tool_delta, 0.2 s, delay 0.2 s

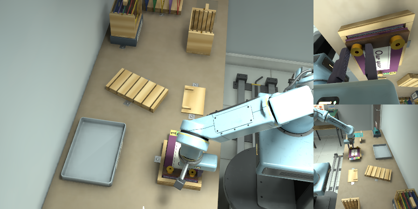R 123 993 530, 0 100 0, -99 0 16, 32. Camera 1859, 2 78 62, 100 -3 0

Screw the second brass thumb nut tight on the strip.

R513494500500500391500
